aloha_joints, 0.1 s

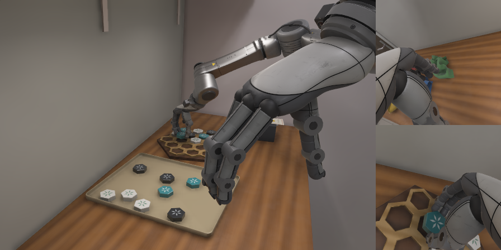R joints 12 93 -42 68 -113 42 -110, 442 -815 50, 0 0 -100, 35 -94 0, 37, tips 14 22 134, 26 75 135, 7 75 135, -11 46 62. L joints 88 41 -64 119 61 -98 92, 613 5 351, 0 0 -100, -100 0 0, 104, tips 9 10 133, 25 -112 135, 6 -113 135, -11 -113 131. Torso joints 777. Base. Camera 793 254 514, -31 -88 -36, -95 32 4
[1.528, 0.712, -1.120, 2.076, 1.068, -1.717, 1.600, 1.00, 0.009, 0.010, 0.133, 0.025, -0.112, 0.135, 0.006, -0.113, 0.135, -0.011, -0.113, 0.131, 0.207, 1.632, -0.735, 1.189, -1.976, 0.739, -1.917, 0.36, 0.014, 0.022, 0.134, 0.026, 0.075, 0.135, 0.007, 0.075, 0.135, -0.011, 0.046, 0.062, 0.777, 0.000, 0.000, 0.000]

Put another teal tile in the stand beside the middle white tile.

[1.528, 0.712, -1.120, 2.075, 1.068, -1.716, 1.600, 1.00, 0.009, 0.010, 0.133, 0.025, -0.112, 0.135, 0.006, -0.113, 0.135, -0.011, -0.113, 0.131, 0.220, 1.607, -0.740, 1.172, -1.999, 0.751, -1.899, 0.22, 0.014, 0.026, 0.133, 0.025, 0.073, 0.135, 0.007, 0.074, 0.135, -0.011, 0.046, 0.062, 0.777, 0.000, 0.000, 0.000]
